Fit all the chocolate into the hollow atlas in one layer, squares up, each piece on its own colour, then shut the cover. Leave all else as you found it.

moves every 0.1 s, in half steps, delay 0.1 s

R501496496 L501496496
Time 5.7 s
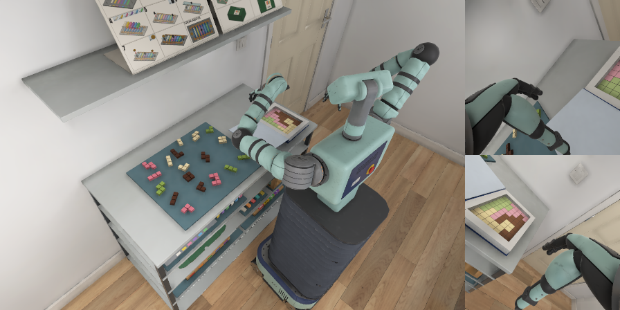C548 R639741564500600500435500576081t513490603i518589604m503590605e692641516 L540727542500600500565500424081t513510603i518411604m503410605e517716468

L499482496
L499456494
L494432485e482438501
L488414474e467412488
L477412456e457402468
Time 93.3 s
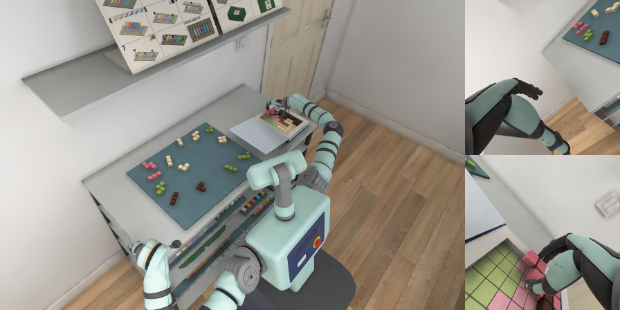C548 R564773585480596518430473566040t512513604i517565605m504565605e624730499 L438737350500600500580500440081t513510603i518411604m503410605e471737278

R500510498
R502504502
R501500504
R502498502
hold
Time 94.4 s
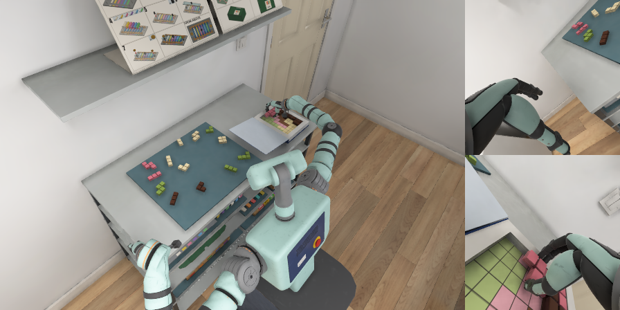C548 R564776586480596518430473566042t513511604i518566605m504566605e623731500 L438737350500600500580500440081t513510603i518411604m503410605e471737278

Rt500499500
hold
R498496502m500501500
R495496503
Ri500501500
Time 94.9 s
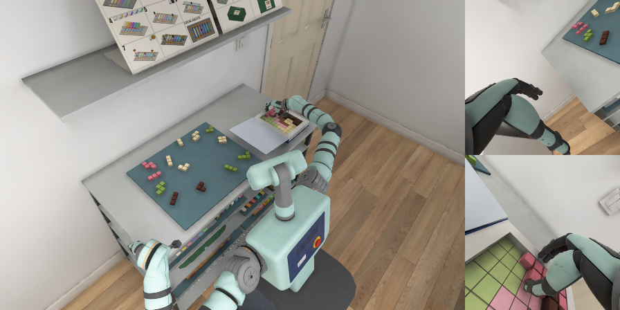C548 R563776587480596518430473566045t512510604i518567605m504568605e622732500 L438737350500600500580500440081t513510603i518411604m503410605e471737278

Rt500501500
R505494497
R507490493
R507484493
R505478495
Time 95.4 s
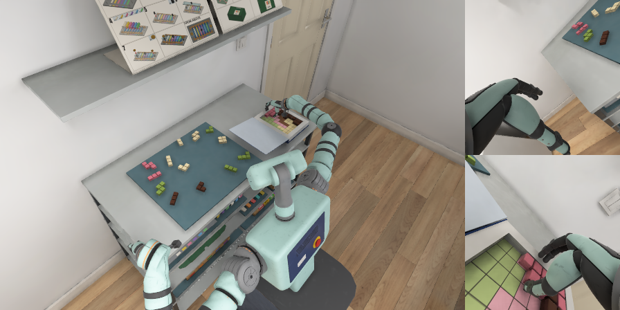C548 R564775586480596518430473566045t512510604i518568605m504568605e623731499 L438737350500600500580500440081t513510603i518411604m503410605e471737278

hold
R501492496
R500496498
hold
R500492498
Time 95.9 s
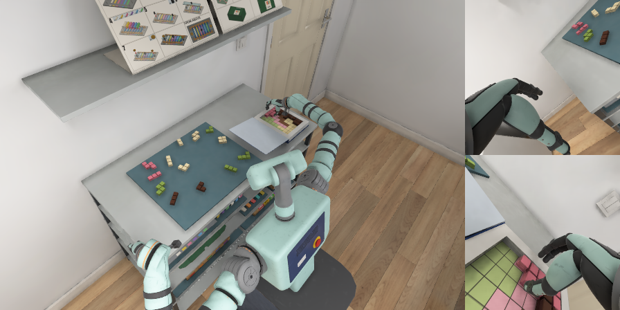C548 R564773586480596518430473566045t512510604i518568605m504568605e623730499 L438737350500600500580500440081t513510603i518411604m503410605e471737278

R497470495500502498500
R485450491500506498500t500499500i500501500m500501500
R453454478498516498500
R419466464495526495500t500498500i500503500m500503500e477478504
R404476455495532495500t500498500m500502500
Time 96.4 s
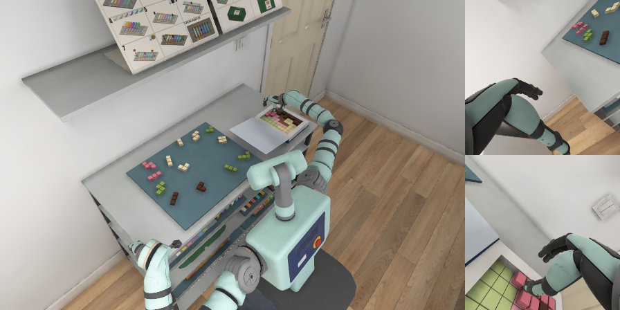C548 R554764582485597518437477574047t512510604i518569605m504569605e621725499 L438737350500600500580500440081t513510603i518411604m503410605e471736278

R401484451494536497500t500498500m500502500
R403490449494538497500t500498500i500502500m500502500
R406494446494538497500t500497500i500502500m500502500
R409496440492536497500i500502500m500502500
R411494436492536499500t500498500i500502500m500502500
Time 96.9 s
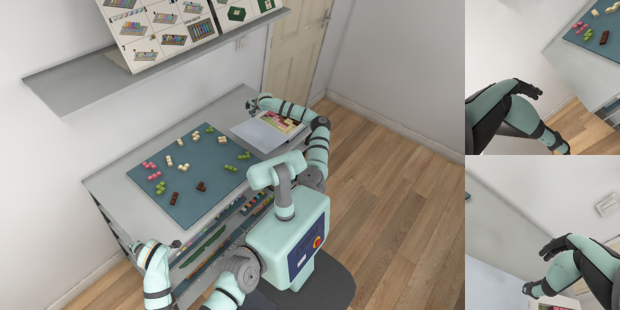C548 R527762568495599515465484592053t512506604i518572605m504572605e605726505 L438737350500600500580500440081t513510603i518411604m503410605e471736278

R414496433494538499500t500497500i500502500m500503500
R418498431494538499500i500502500
R421496428492538499500t500497500i500503500m500503500e393490496
R424496422492536499500i500502500e393486488
R428496421492536499500m500501500e394490480
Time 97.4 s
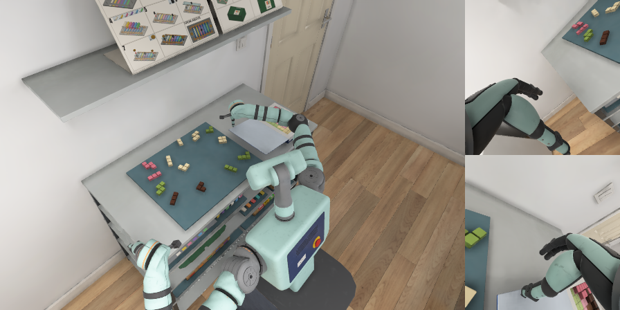C548 R502762546501600509503491600061t512503604i518576605m504576605e578725506 L437737350500600500580500440081t513510603i518411604m503410605e471737278

R432498420492536501500e397490472
R437502416492536501500e403484463
R440506413492536501500
R447514416493532503500
R455522428495528503500
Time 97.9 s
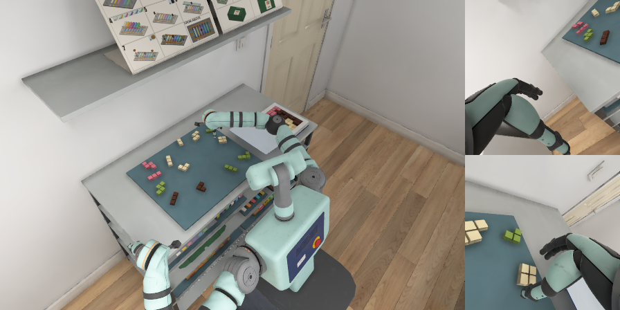C548 R484765523501600502535498594061t512503604i518576605m504576605e552721496 L437737350500600500580500440081t513510603i518411604m503410605e471737278

R473528453496520501500
R490532476498510502500
R498520489
hold
hold
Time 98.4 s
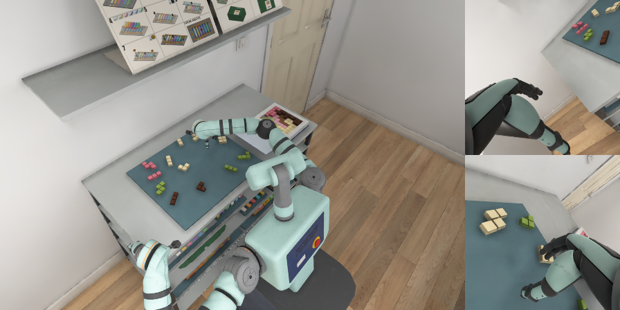C548 R481771518501600500542499591061t512503604i518576605m504576605e546722492 L437737350500600500580500440081t513510603i518411604m503410605e471737278

hold
hold
R504498501
R506498503
R506498503
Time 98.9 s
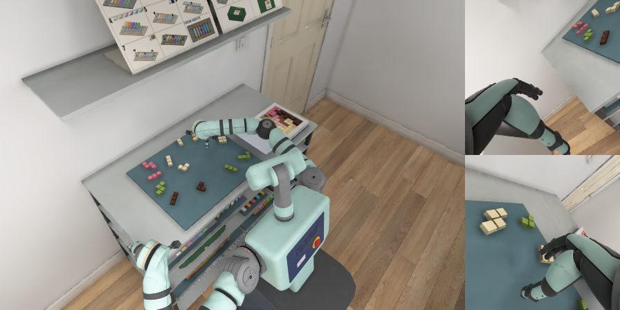C548 R481771518501600500542500591061t512503604i518576605m504576605e546722493 L437737350500600500580500440081t513510603i518411604m503410605e471737278

hold
hold
B500501500
B500508500
B500520499
B500534499
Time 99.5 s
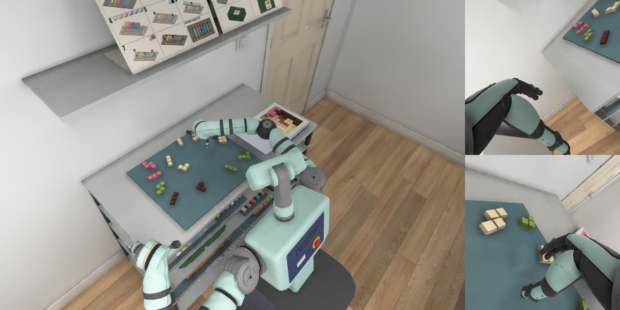C548 R479771517500600500542500591061t512503604i518576605m504576605e543722490 L436736348500600499580500440081t513510603i518411604m503410605e468737275

B500546499
B500554498
B499557498
B499557498
B500552499
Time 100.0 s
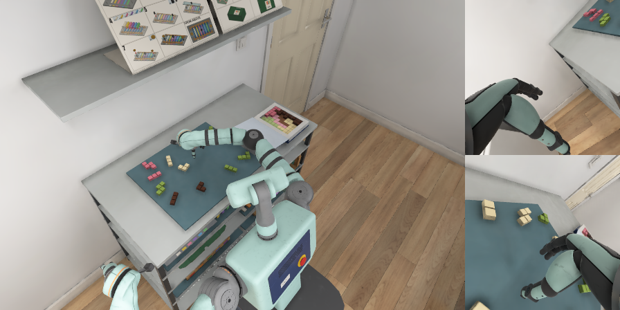C548 R461771496501600500542499591061t512503604i518576605m504576605e525722468 L417737328500600500579500439081t513510603i518411604m503410605e448737254

R508498503 B500543499
B500531499
B500518499
hold
hold
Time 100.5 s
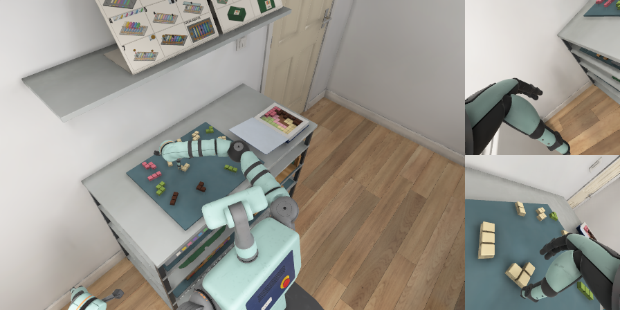C548 R450771484501600500543499590061t512503604i518576605m504576605e516722458 L404737315500600500579500439081t513510603i518411604m503410605e438736244

hold
hold
hold
hold
hold
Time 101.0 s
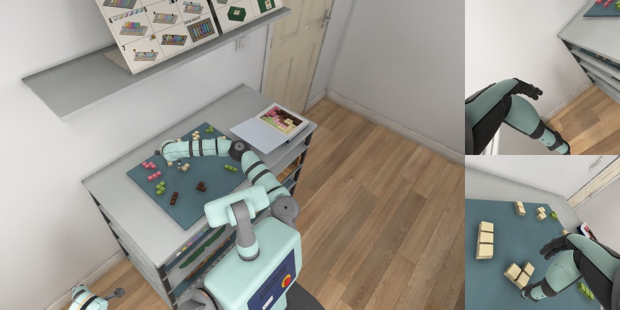C548 R450771484501600500543499590061t512503604i518576605m504576605e515722458 L405737316500600500579500439081t513510603i518411604m503410605e438737244

hold
hold
hold
R504516501t500505500i500494500m500495500
R506534503
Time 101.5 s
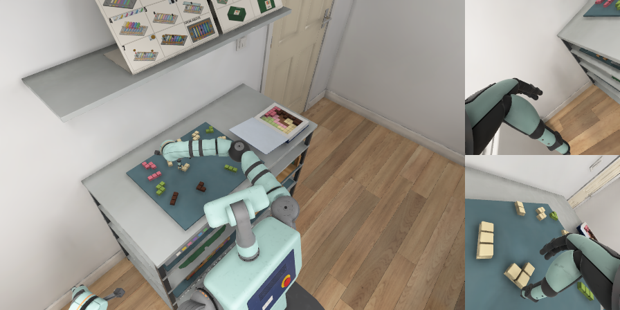C548 R450771484501600500543500590061t512503604i518576605m504576605e515723458 L405737316500600500579500439081t513510603i518411604m503410605e438737244

R506532501t500505500m500495500
R504524501500500502500m500499500
R502514500t500505500i500497500m500498500
R502508498t500501500i500499500m500499500
R504502499
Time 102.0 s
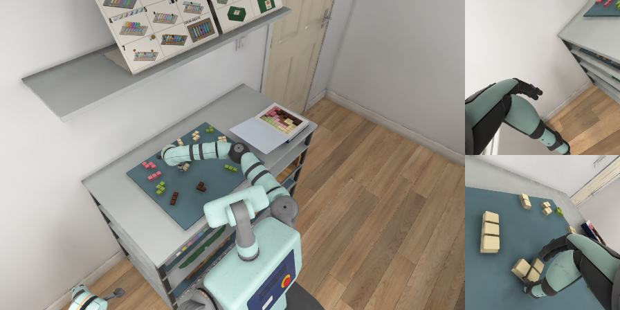C548 R450779485500600500543500590047t512510605i518569605m504570605e515727459 L405737316500600500579500439081t513510603i518411604m503410605e438737244

Ri500501500
hold
Rt500503500i500497500m500497500
Rt500505500i500495500m500495500
Ri500495500m500495500
Rt500504500i500495500m500495500
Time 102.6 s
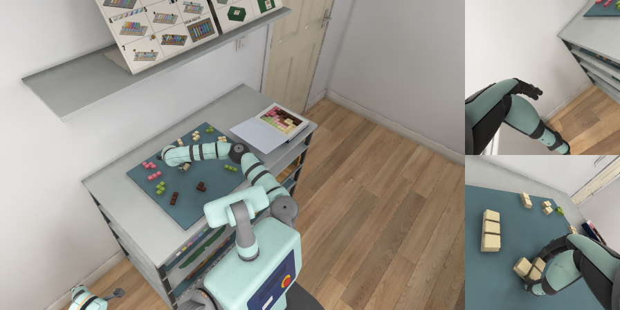C548 R451779485500600500543500590041t512512605i518565605m504565606e515727459 L405737316500600500579500439081t513510603i518411604m503410605e438737244

Rt500499500i500501500m500495500
Rt500503500i500499500m500499500
Rt501506499i500498499m500500499
Rt501507499i500496499m500500499
Ri500497500m500498499
Rt500505500
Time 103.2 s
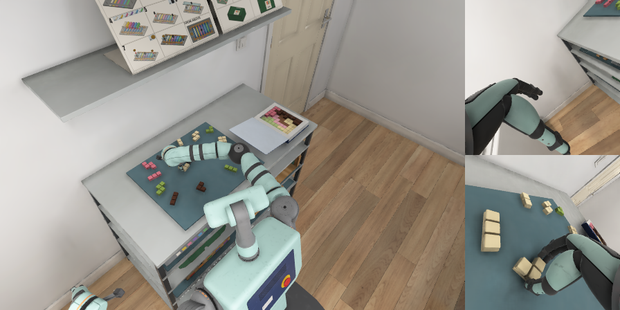C548 R451779485500600500543500590040t513513604i518565605m504565605e515727459 L405737316500600500579500439081t513510603i518411604m503410605e438737244

Ri500496500
R504494501
R504472501
R510448502500498500500
R535434508498488502500
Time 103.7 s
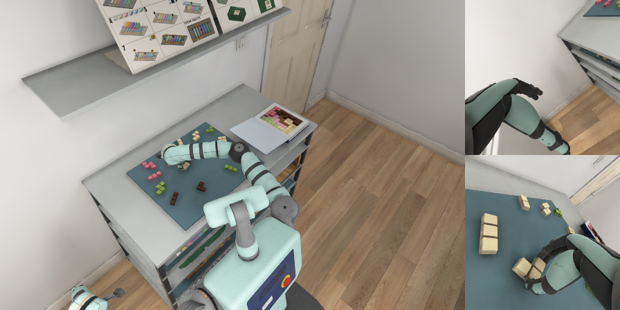C548 R452772485500600500541500591040t513513605i518565605m504565605e517724459 L405737316500600500579500439081t513510603i518411604m503410605e438737244

R562432515496476501500
R581448522493470503500
R591468526491466503500
R593482528492464501500
R593490528492464499500
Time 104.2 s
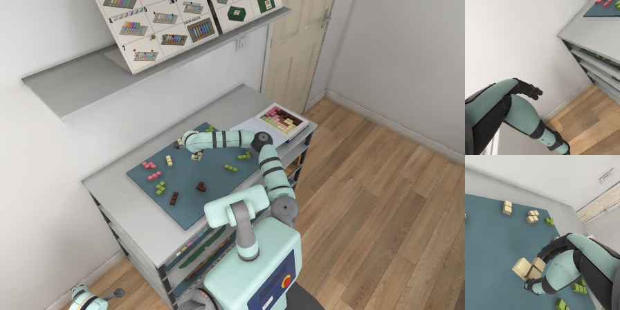C548 R472762490498600495515506599040t513513605i518565605m504565605e545719469 L405737316500600500579500439081t513510603i518411604m503410605e438737244

R593494526492464499500
R595496526490464500500
R593498526490464498500
R593498526492464499500
R593498526492464499500
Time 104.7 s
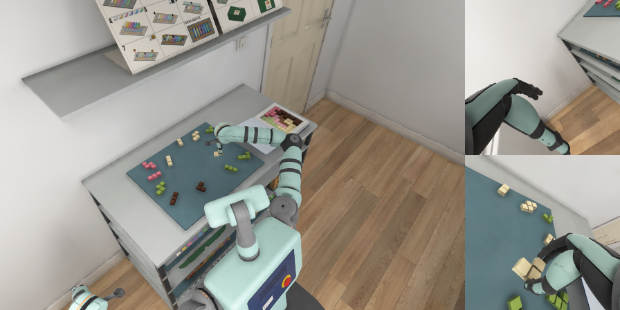C548 R501762498502599486477514596040t513513605i518565605m504565605e576721468 L405737316500600500579500439081t513510603i518411604m503410605e438737244

R591496526492464497500
R589496525492464497500
R591498526492464497500
R591498526493464495500
R589496523495464495500
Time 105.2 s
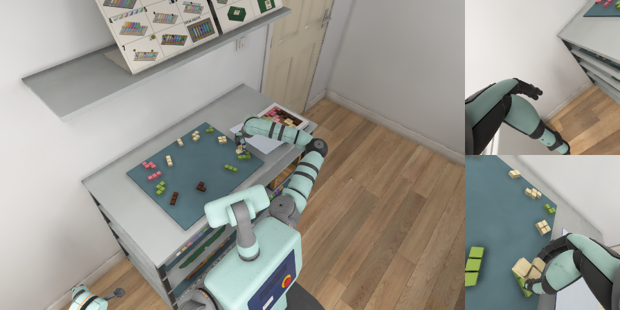C548 R523762504510598482449521583040t513513605i518565605m504565605e597717458 L405737316500600500579500439081t513510603i518411604m503410605e438737244

R585496523495466495500
R578498521495468495500
R560500516497476495500
R541500509499484496500
R520498503498490498500
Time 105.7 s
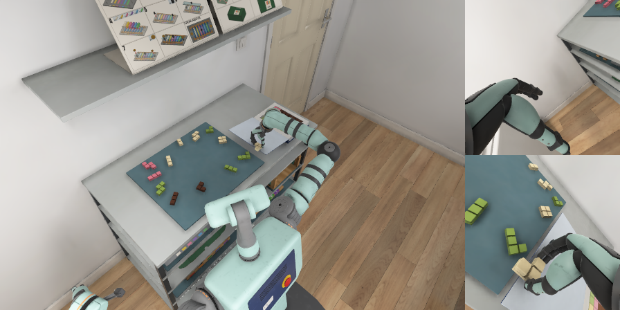C548 R542762509518597482430525567040t513513605i518565605m504565605e604714451 L405737316500600500579500439081t513510603i518411604m503410605e438737244

hold
hold
R502496498
R502496498
B500497500
B500490500
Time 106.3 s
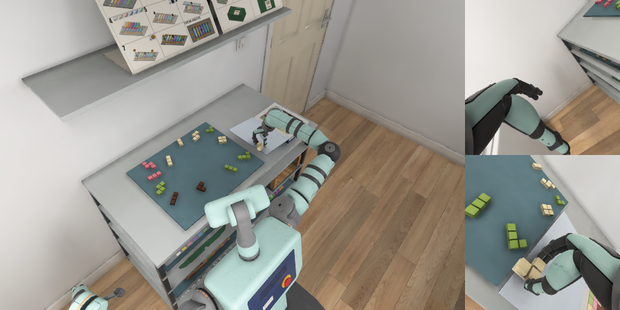C548 R543762509519597482429526566040t513513605i518565605m504565605e604714451 L405737316500600500579500439081t513510603i518411604m503410605e438737244

B500479501
B500468501
B500458501
B500450501
B500443502
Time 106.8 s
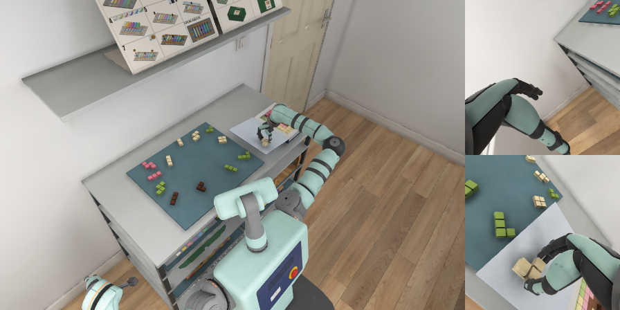C548 R556762523519597482429526566040t513513605i518565605m504565605e617714466 L419737330500600500579500439081t513510603i518411604m503410605e451736258

B500439502
Rt499505499 B499436502
B499436502
B500437502
B500441501
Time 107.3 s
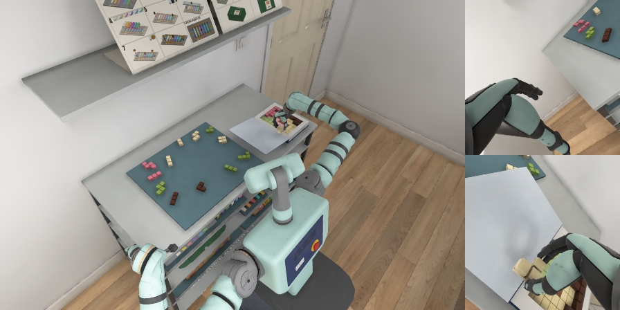C548 R576762547519597482429526565040t512513604i518565605m504565605e640714492 L441737352500600500580500440081t513510603i518411604m503410605e476737282

B500446501
B500454501
B500463501
B500472501
B500483501
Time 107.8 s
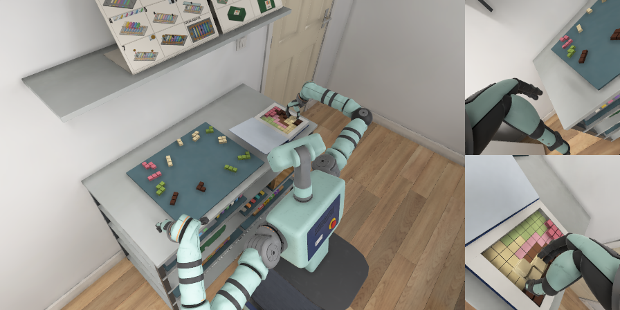C548 R594763566519597482428526565040t512513604i518564605m504565605e656714509 L459736371500600500580500440081t513510603i518411604m503410605e493737300

hold
hold
hold
hold
Rt501505500
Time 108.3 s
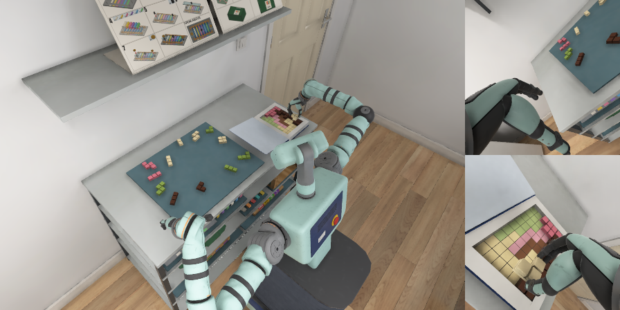C548 R594762567519597482428526565040t512513604i518564605m504565605e657714510 L460737372500600500580500440081t513510603i518411604m503410605e494737301

hold
hold
hold
R501498496
R501508496
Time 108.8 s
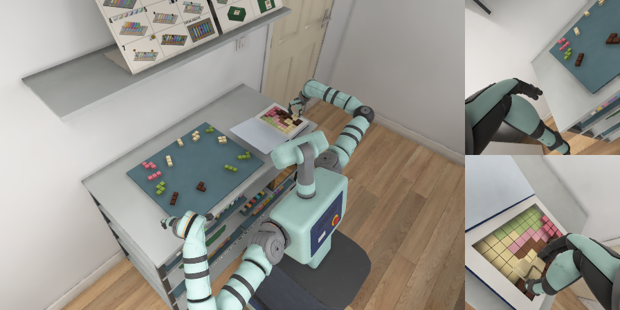C548 R595762568519597482428526565040t512512605i518564605m504565605e657714510 L460737372500600500580500440081t513510603i518411604m503410605e494737301

R501520494498502502500
R501526492498504502500
R501526492498504502500
R501526492
R499524494498502502500
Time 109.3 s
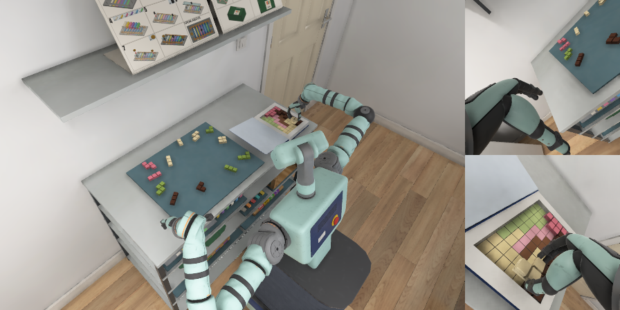C548 R594769566517596480429526566040t512512605i518564605m504565605e657714510 L460737372500600500580500440081t513510603i518411604m503410605e494737301

R501520496
R503518496
R502514498
R502510498
R504506499
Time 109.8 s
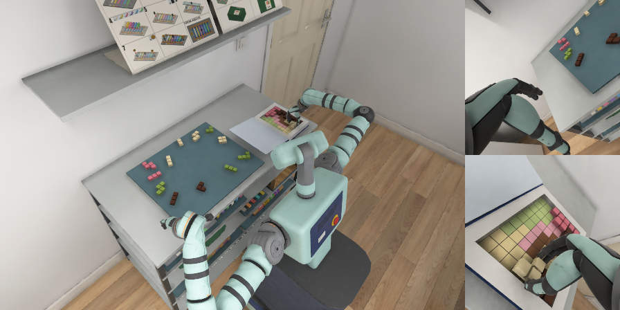C548 R594775566517596479430527566040t512512605i518564605m504565605e657715510 L460737372500600500580500440081t513510603i518411604m503410605e494737301

R506502499
R506498499
hold
Rt502505499m500499500
hold
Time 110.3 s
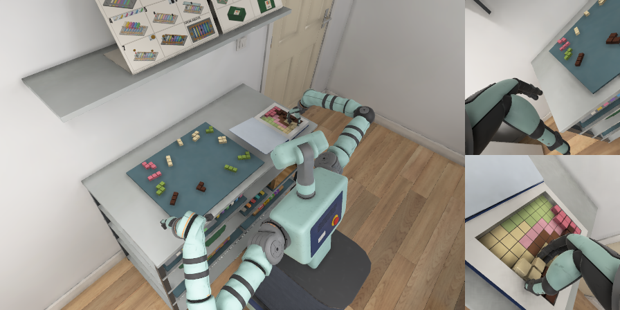C548 R595776566517596479430527566040t512512605i518564605m504565605e657715510 L460737372500600500580500440081t513510603i518411604m503410605e494737301

hold
hold
R501496496
R499496496
hold
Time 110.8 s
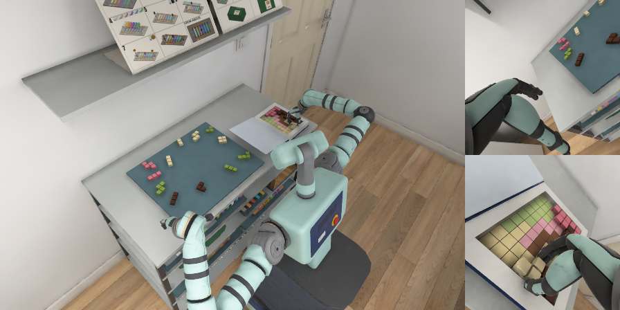C548 R595776565517596479430527566040t514513604i518564605m504565605e657715510 L460737372500600500580500440081t513510603i518411604m503410605e494737301

Rt499505500i499497500
hold
hold
Rt500503500i500498500m500499500
Rt501500500i501500500m500499500
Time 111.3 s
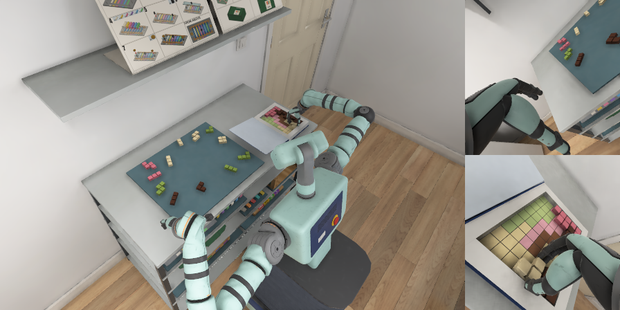C548 R595776565517596479430527566040t513512604i517565606m504565605e657715510 L460737372500600500580500440081t513510603i518411604m503410605e494737301

Rt501499500i501501500m500501500
Rt501498500i500502500m500502500
hold
hold
R503498496i500501500m500501500
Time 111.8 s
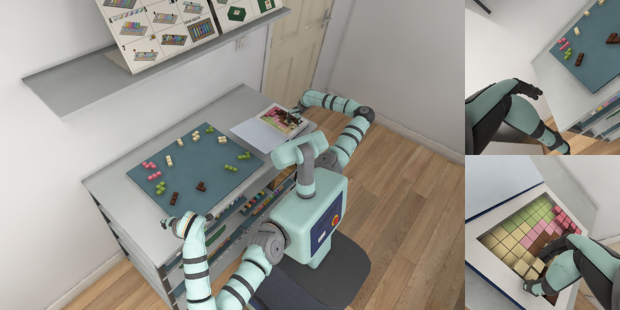C548 R595776565517596479430527566044t514511605i518567606m504567605e657715510 L460737372500600500580500440081t513510603i518411604m503410605e494737301

R507498495t499500500
R507496495
hold
R500496500
R495494503
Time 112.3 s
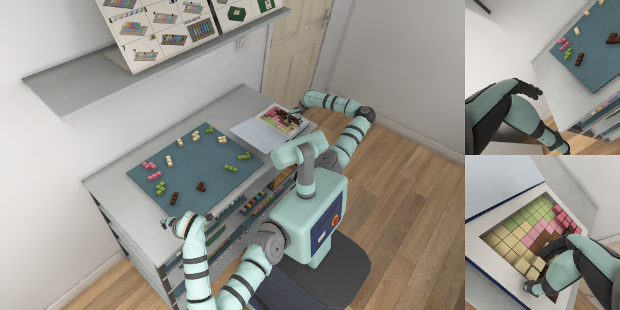C548 R595776565517596479430527566045t513510605i518568606m504568605e658714510 L460737372500600500580500440081t513510603i518411604m503410605e494737301

R495488503
R498480502
R500480500
hold
hold
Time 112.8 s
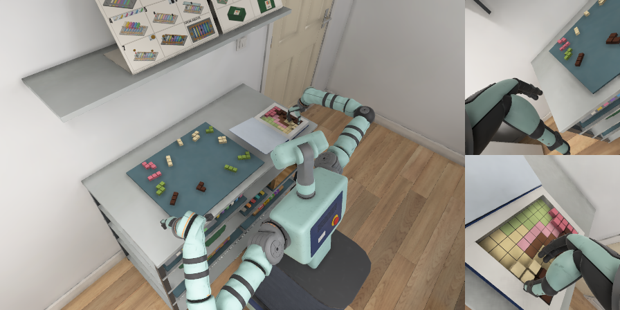C548 R595773566517596479430527566045t513510605i518568606m504568605e657714510 L460737372500600500580500440081t513510603i518411604m503410605e494737301

hold
R496472497
R485448493502502500500t500499500i500501500m500501500
R452450482504508503500
R420462470506514503500t500498500i500503500m500503500
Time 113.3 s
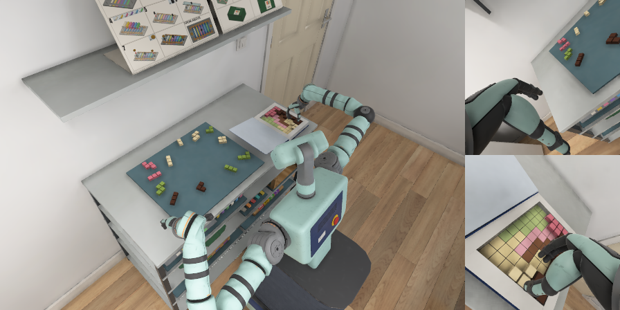C548 R590765564515597480432525568046t513510605i518568606m504569605e656715511 L460737372500600500580500440081t513510603i518411604m503410605e494737301

R404476466508518503500t500498500m500502500
R398488465507518505500t500498500m500502500
R398494465507518505500t500497500i500502500m500502500
R401496463507518505500t500497500i500503500m500503500
R401496463507518505500t500497500e427520538
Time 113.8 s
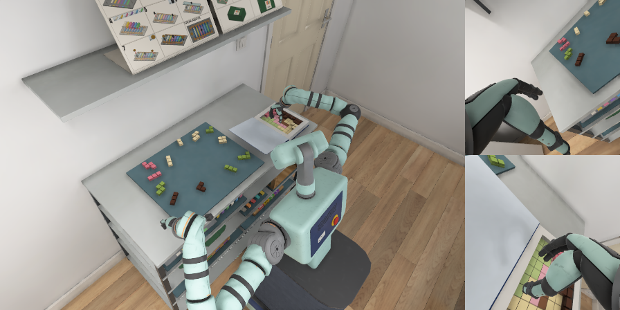C548 R561762555509598484444518581053t513507605i518572606m504572605e642721522 L460737373500600500580500440081t513510603i518411604m503410605e494737301

R401496463507516505500t500497500i500503500m500503500e415514534
R399496463507518505500
R399498463507518505500t500497500i500503500m500503500
R399498463508518503500m500502500
R401496463508518503500
